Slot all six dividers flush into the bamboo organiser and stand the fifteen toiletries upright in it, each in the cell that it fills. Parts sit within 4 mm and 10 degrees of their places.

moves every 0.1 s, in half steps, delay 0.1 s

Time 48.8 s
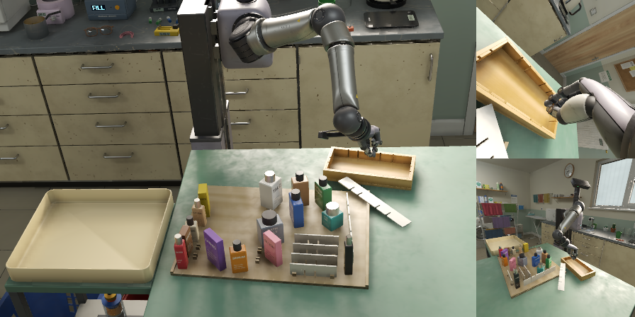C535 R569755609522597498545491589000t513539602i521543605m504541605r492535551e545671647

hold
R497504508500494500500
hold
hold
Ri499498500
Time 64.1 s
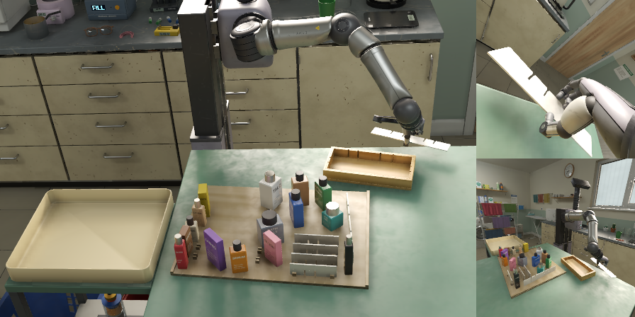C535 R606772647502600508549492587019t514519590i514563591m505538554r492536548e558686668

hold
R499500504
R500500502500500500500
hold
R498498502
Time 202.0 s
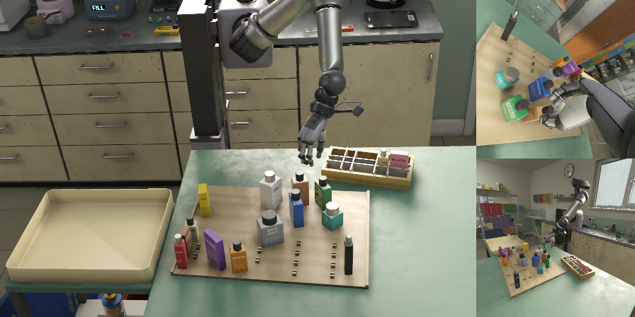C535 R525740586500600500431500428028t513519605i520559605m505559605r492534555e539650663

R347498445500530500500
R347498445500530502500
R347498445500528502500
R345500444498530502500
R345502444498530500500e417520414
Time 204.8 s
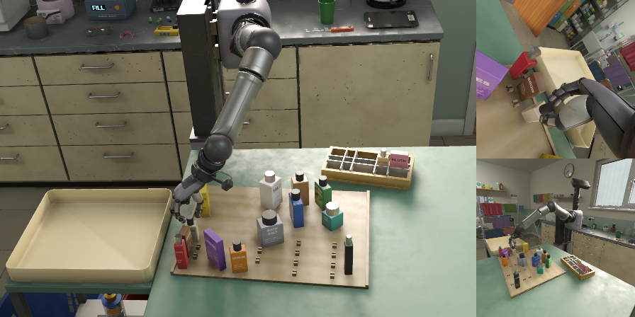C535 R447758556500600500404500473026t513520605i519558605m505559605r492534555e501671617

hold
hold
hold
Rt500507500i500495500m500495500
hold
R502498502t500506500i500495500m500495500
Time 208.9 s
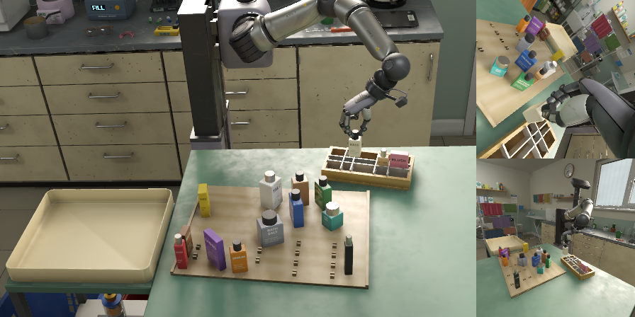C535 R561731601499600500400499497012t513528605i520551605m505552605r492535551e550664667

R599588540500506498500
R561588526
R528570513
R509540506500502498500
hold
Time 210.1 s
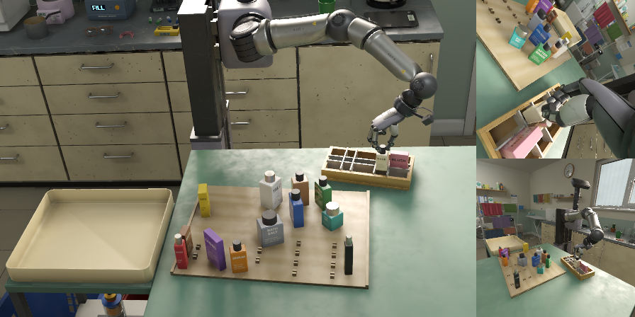C535 R578748607500600500400500501012t513528605i520551605m505552605r492535551e556681663

Rt499505498
hold
hold
R500498502500500502500
R500500500500502502500
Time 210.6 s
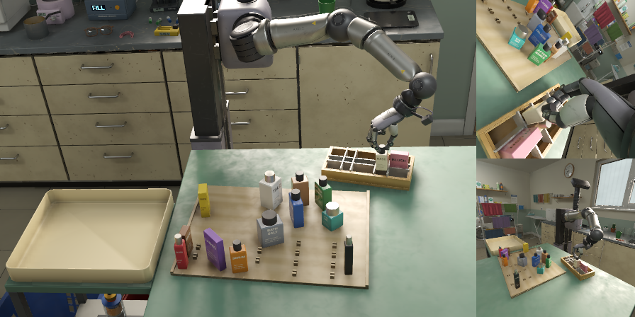C535 R577748607500600500400500501012t513527604i520551605m505552605r492535551e556681663

R500506500
R498512502
R498518502
R497518504
R498514502
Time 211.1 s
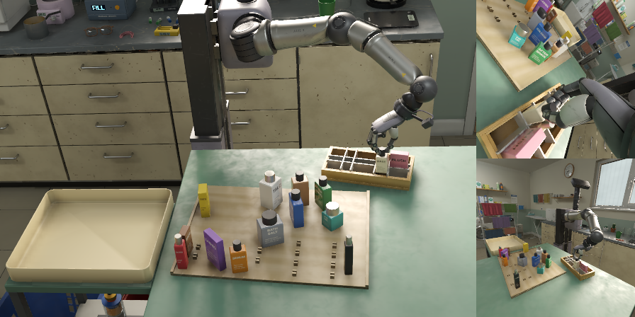C535 R577751607499600500400499502012t513527604i520551605m505552605r492535551e556683662

hold
hold
hold
hold
R500510502500502502500
R500522502
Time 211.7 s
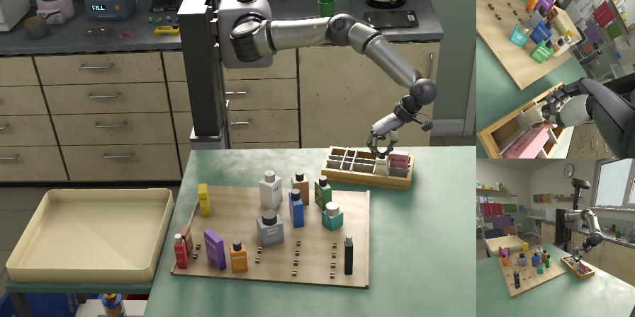C535 R577752607499600500400499501012t513527604i520551605m505552605r492535551e556684662

R498532502500502502500
R498532502500502502500
R498522502
hold
Rt501505499
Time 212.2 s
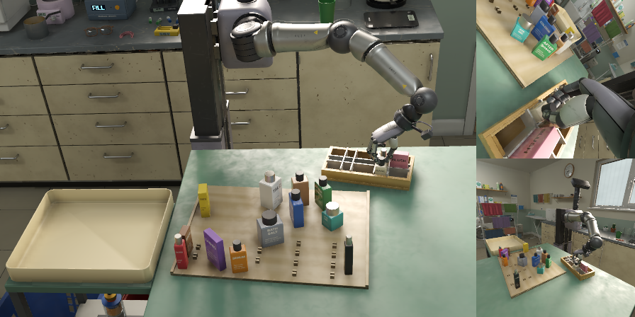C535 R577758607497600500400497503012t513527604i520551605m505552605r492535551e556689660

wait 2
Rt500503500i500499500m500499500
Rt499500500i500499500m500500501
Rt500499500i500502500m500502500
Rt500497500i500503500m500503500
Rt500496500i500505500m500504500
Rt500492500i500508500m500508500r500500501
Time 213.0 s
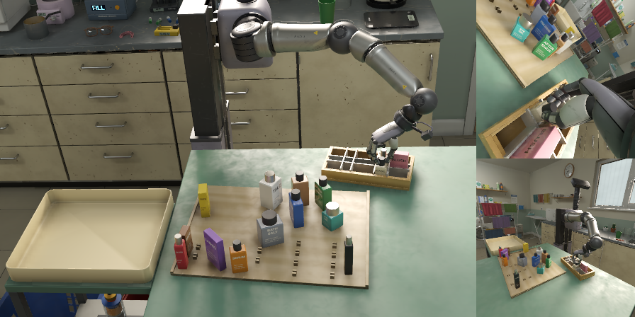C535 R577759607497600500400497503017t513525605i520553605m505555605r492535551e556689660

Rt500491500i500509500m500508500r500499502
Ri500507500r500499503
hold
Rr500500502
hold
hold
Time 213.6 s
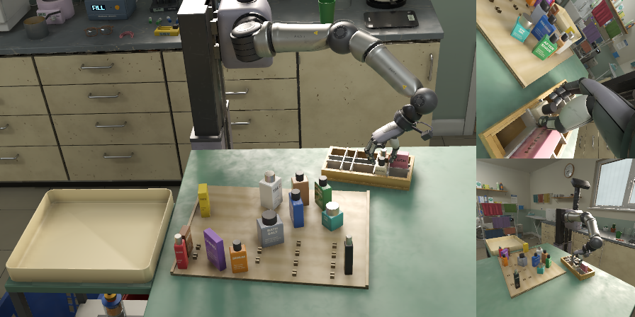C535 R577759607497600500400497503036t513515605i520564605m505564606r492534555e556689660

R497488504
R496470501
R476448496500494500500
R443432489500488500500
R406430481500478500500
R377440474500472498500
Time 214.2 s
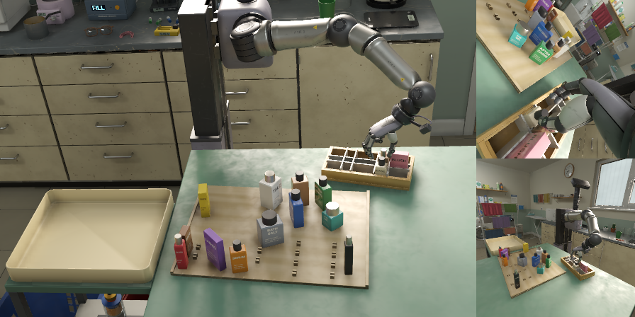C535 R574752606497600500400497500036t513515605i520564605m505564606r492534555e556683663

R359456469500466498500
R351470468500464500500
R347480467500464500500
R347484467500464500500
R345488467500464500500
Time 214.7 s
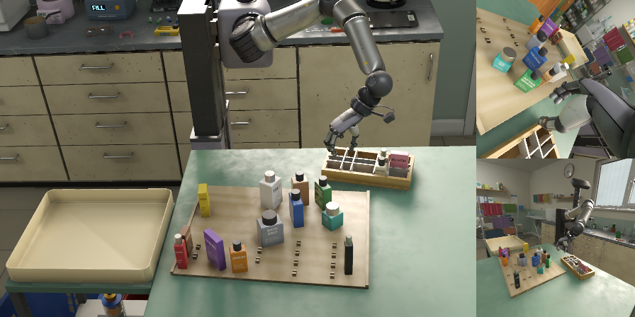C535 R546743599499600500403499477036t513515605i520564605m505564606r492534555e551664670

R346490465500462500500
R348492465500464500500
R354492466498464500500
R371496473498468500500
R396500479500474500500
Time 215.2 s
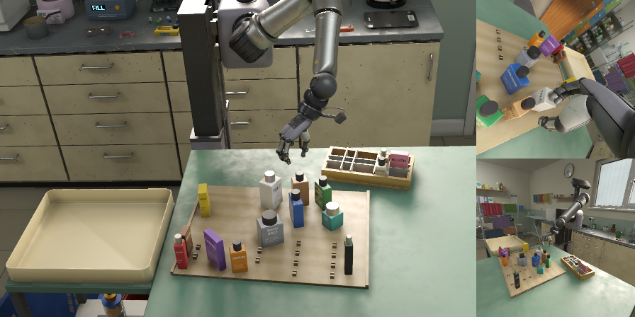C535 R514741591500600500412500452036t513515605i520564605m505564606r492534555e542653664

R429502486500482500500
R462502494
hold
hold
hold
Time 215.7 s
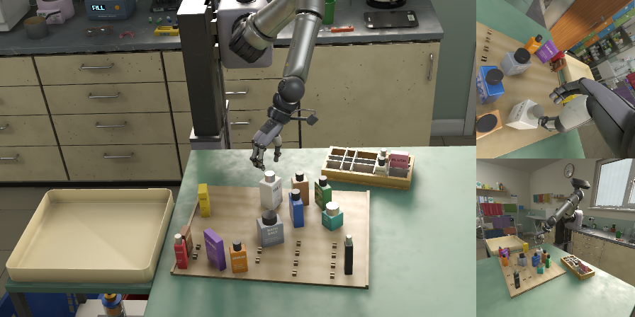C535 R499741588500600500419500441036t513515605i520564605m505564606r492534555e535649657

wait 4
R502500502
hold
hold
hold
R500520502
R502540502
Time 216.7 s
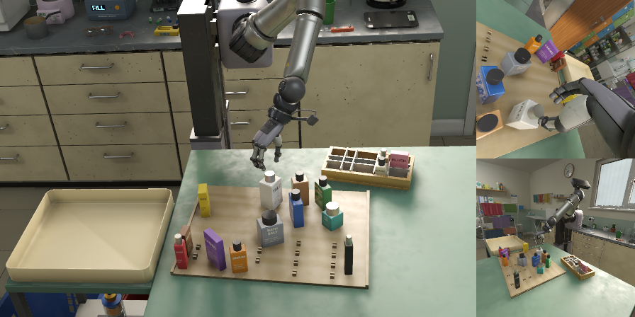C535 R499742588500600500419500441036t513515605i520564605m505564606r492534555e535649657

R502556502
R502556502
R500538502
R500518502
hold
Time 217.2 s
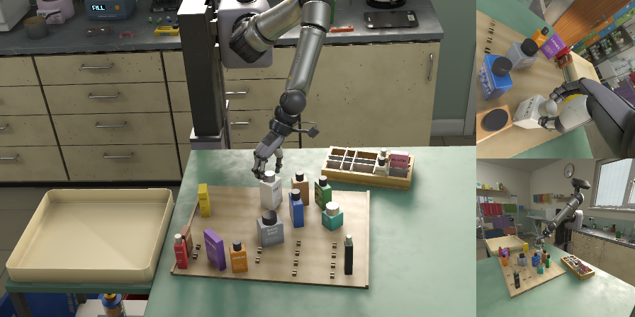C535 R499752588500600500419500441036t513515605i520564605m505564606r492534555e538655652

hold
hold
Rt500506500i500495500m500494500
hold
Rt500506500i500495500m500494500
Rt500505500i500495500m500494500
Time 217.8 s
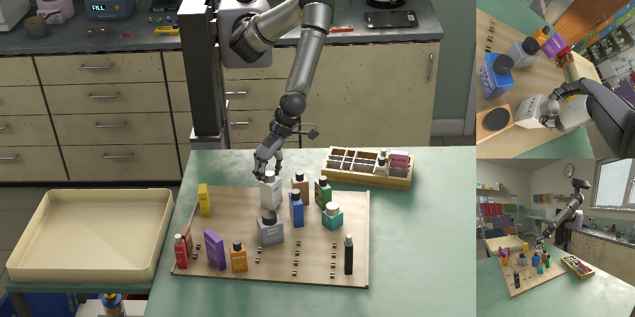C535 R499752588500600500419500441028t513519605i520560605m505559606r492534555e538656652

Rt500505500i500495500m500499500
Rt500500499i500497500m500500499
Rt500505498m500496498r500500499
Rr500500498
Rt500506499i499499499r500500497
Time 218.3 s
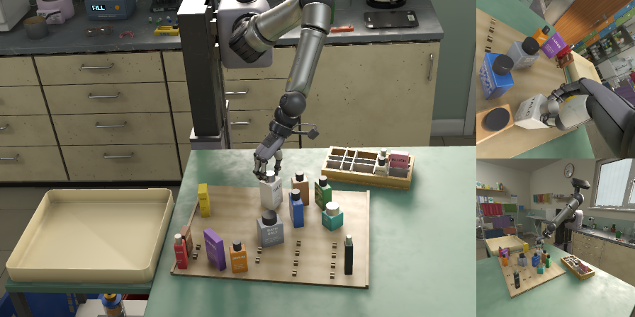C535 R499752588500600500419500441024t513521605i520557606m505557605r492534555e538656652

hold
Rr500501498
hold
hold
hold
R500486502
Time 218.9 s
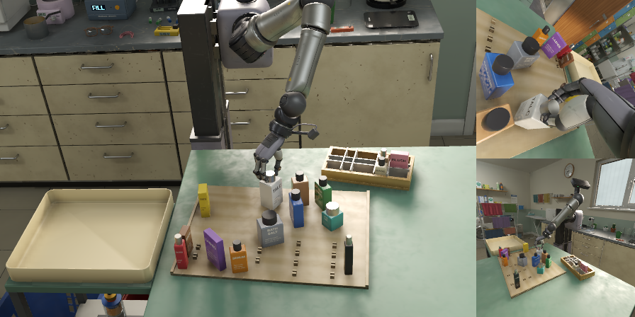C535 R499752588500600500419500441023t513521605i520557605m505557605r492535551e538656652

R500466502
R500440502
R499418504
R499402504
R499398504e466448549
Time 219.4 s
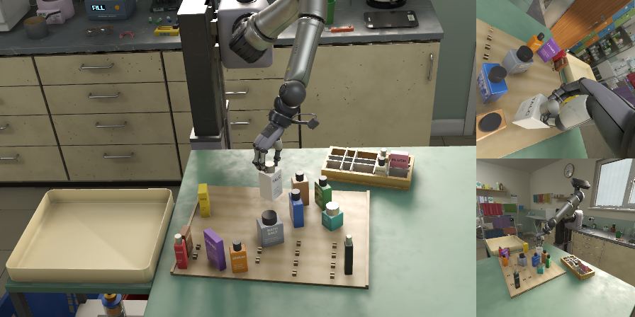C535 R499742588500600500419500441023t513521605i520557605m505557605r492535551e536651656

R501398504e466452549
R505400505500498502500e465456551
R521408509500488502500e471462556
R544426517500474500500
R575450526500456500500
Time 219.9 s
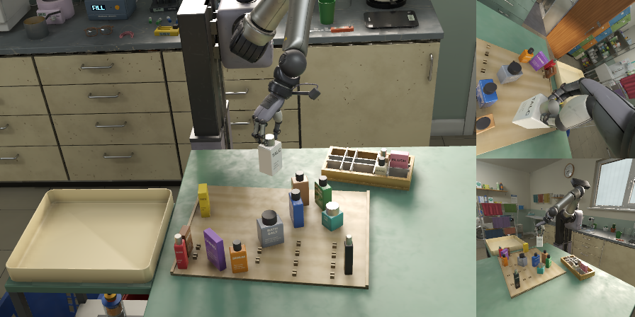C535 R501722589500600500422500438023t513521605i520557605m505557605r492535551e529640667

R607472538500440500500
R630488545500426500500
R646496552500416500500
R651498553500412500500
R655498554500410498500
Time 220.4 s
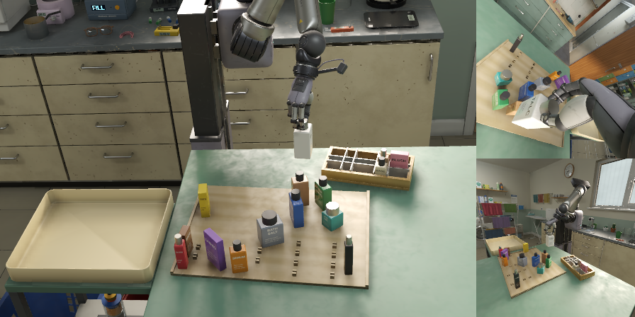C535 R526717597499600500460500408023t513521605i520557605m505557605r492535551e524635682

R657498554500410498500
R657498554500408498500
R657498556500408498500
R657498556502408498500
R651498553502414498500
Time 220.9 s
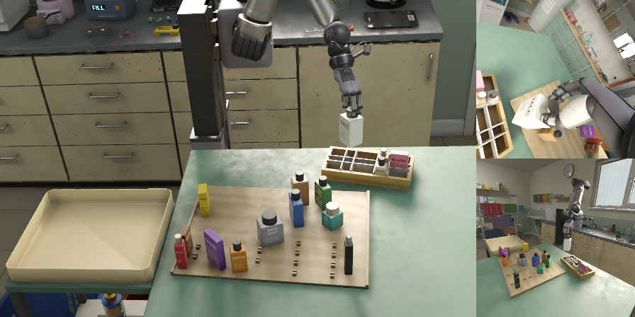C535 R559717608499600499525500403023t513521605i520557605m505557605r492535551e518632683

R640496549502420498500
R623500542500430498500
R607506538500438498500
R586524530500450498500
R563550522500464498500
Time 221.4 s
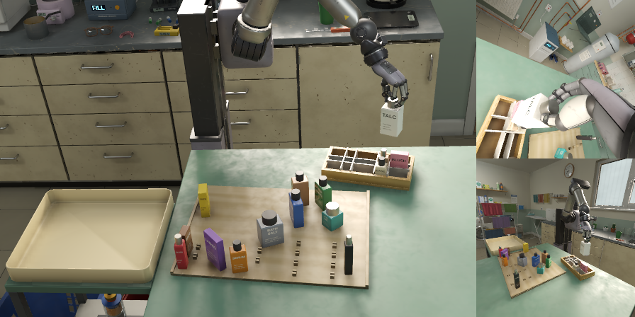C535 R586718617499600499572501430023t513521605i520557605m505557605r492535551e516633669

R540576515500476498500
R519594509
R507594505
R499582504
R498556502
